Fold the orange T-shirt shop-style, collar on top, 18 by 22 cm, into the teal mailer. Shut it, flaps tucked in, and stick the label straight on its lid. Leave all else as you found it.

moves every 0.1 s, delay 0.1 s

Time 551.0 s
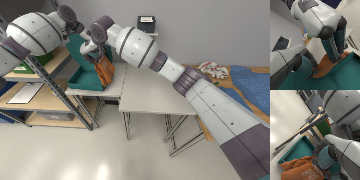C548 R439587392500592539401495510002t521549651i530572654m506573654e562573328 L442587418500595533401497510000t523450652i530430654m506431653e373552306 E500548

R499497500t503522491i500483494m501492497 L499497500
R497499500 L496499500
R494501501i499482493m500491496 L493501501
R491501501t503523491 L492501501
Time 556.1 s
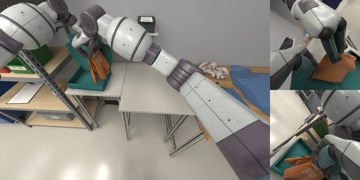C548 R431579394500592539401496510002t522549652i530572654m506572654e554567330 L434579419500595533401497510000t523450652i530430654m506431653e373548306 E500548

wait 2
R501500500 L502500500
R503500499 L503500500
R505500499 L506501499
R507500499 L507501498
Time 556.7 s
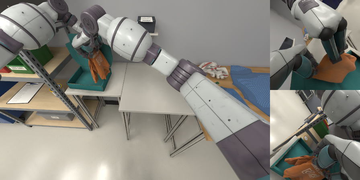C548 R432579394500592539401496510002t522549652i530572654m506572654e555567330 L434579420500595533401497510000t523450652i530430654m506431653e373548306 E500548

R509501498 L509501498
R510501498 L510500498
R510501498 L510501498
R509501498 L509501498
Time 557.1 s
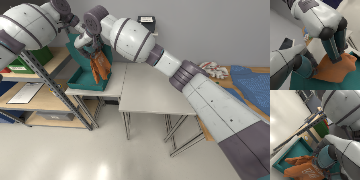C548 R435580393500592539401495510002t522549652i530572654m506572654e558568330 L438579419500595533401497510000t523450652i530430654m506431653e373548307 E500548

R507501498 L507501499
R506501498 L506501499
R504503499 L504503499
R503505500 L502505499
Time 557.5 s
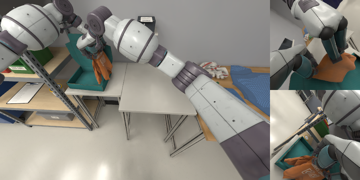C548 R438580392500592539401495510002t522549652i530571654m506572654e561569330 L441579418500595533401496510000t523450652i530430654m506431653e374549307 E500548

R501507500 L501507500
R501509499 L501508500
R501511499 L501510499
R501510500 L501511499e498500499
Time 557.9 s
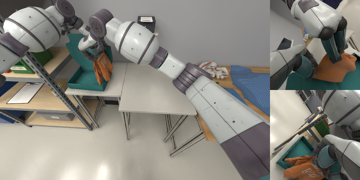C548 R439583392500592539401496510002t522549652i530572654m506572654e562571329 L442582418500595533401497510000t523450652i530430654m506431653e374550307 E500548

R501509500 L501511500e499501499
R502509499 L502509500
R503509499 L503509499
R503508499 L503508499500501500500
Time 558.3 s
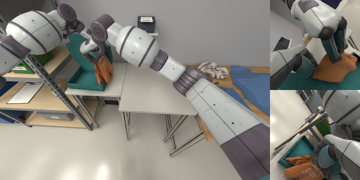C548 R439587392500592539401496510002t522549652i530571654m506572654e563573328 L442586418500595533401497510000t523450652i530430654m506431653e374551306 E500548

R503507500500500499500 L503507500500501499500
R504507500 L504507500
R504507500500501499500 L504507499500500499500
R504506499499501499500 L504507499500501499500
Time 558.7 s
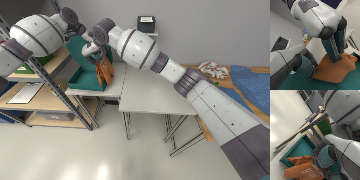C548 R441590392501592539401496510002t522549652i530571654m506572654e564575328 L444590418501595532401498511000t523450652i530430654m506431653e374553306 E500548

R503505499499501498500 L503506500500501498500
R502506500 L501505500
R499505501 L498505500500500499500
R496505501500500499500 L496505501
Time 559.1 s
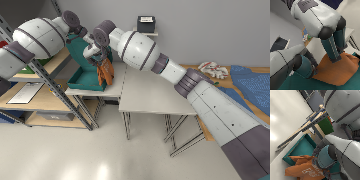C548 R442593391503592538401498512002t522549652i530571654m506572654e565575327 L445592417503595532401500512000t523450652i530430654m506431653e374555306 E500548

R493504500 L493504501500500499500
R490504500 L490504501
R488503501501500499500t503524490 L488504501
R486503501e489495503 L488504501
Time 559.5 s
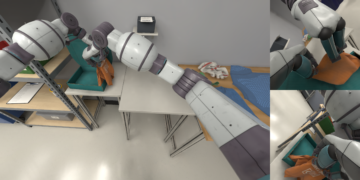C548 R440595392504592538401499512002t522549652i530571654m506572654e562576327 L442594418504595532401501512000t523450652i530430654m506431653e373556305 E500548

R487503501 L487503501
R488504502 L487504501
R487504502 L487503502e497496498
R486504501 L486505502
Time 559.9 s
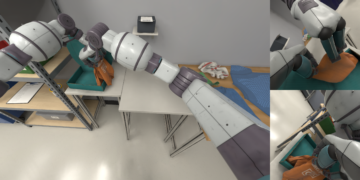C548 R435596392505592539401500512002t522549652i530571654m506572654e557574328 L437595418505595532401501512000t523450652i530430654m506431653e372557304 E500548

R485504501500500501500 L485504502
R484506501 L484506501500500501500
R483505502500500502500 L483504502
R484505502 L483504502500499502500
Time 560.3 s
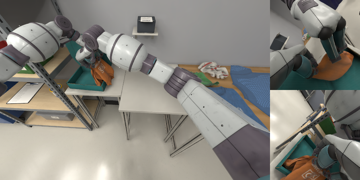C548 R428598393504592538401500512002t522549652i530571654m506572654e552574328 L431597419504595532401500512000t523450652i530430654m506431653e371557303 E500548

R484504501501499502500 L484505501500499502500
R485504502501499502500 L485504501500499502500
R487503501 L487504501500500502500
R489503501500499502500 L489503501500500502500
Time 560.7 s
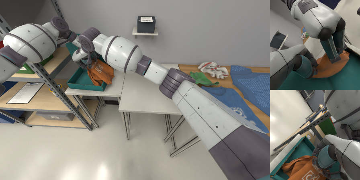C548 R422600394502592539401497511002t522549652i530571654m506572654e546575327 L424599420502595532401498511000t523450652i530430654m506431653e370557302 E500548

R492502501 L492502501
R495502501 L495501501500499501500
hold
hold
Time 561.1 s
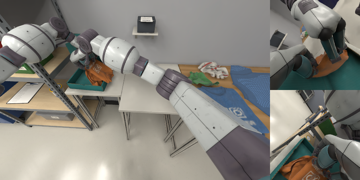C549 R418601394500592539401496510002t522549652i530571654m506572654e543576327 L421600420500595532401496511000t522450652i530430654m506431653e370557302 E500548

L500500500
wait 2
R498500500e502495502 L499501500
R497502500501500501500e503493503 L497502500500500501500
R494503501501499502500e502493502 L494504500
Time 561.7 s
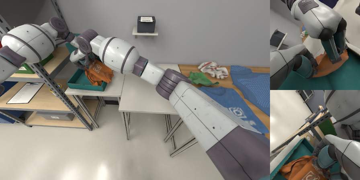C548 R417601394500592539401496510002t522549652i530571654m506572654e543575327 L420600420500595532401496510000t522450652i530430654m506431653e370557302 E500548

R492506501500499502500e500495501 L492505501501499502500
R490507501500499503500e500492503 L489508501501499503500
R488509501500498504500e501491503 L488509501500499504500
R488509502501498504500e501489503 L487509502500499504500
